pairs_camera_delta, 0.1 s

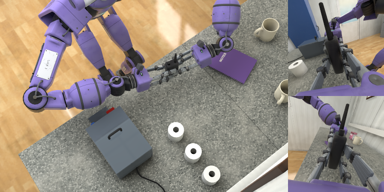R 110 -115 1586, 92 -29 27, 38 84 -38, 34. L 138 -126 1589, -90 42 5, -38 -84 38, 33. Camera 2370, -5 -39 -92

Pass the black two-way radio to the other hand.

R: position x=+0 y=+0 z=+0 rotation rx=+0.0 ry=+0.2 rz=+0.0 grip=+27 | L: position x=+0 y=+0 z=+0 rotation rx=+0.0 ry=+0.1 rz=+0.0 grip=-33
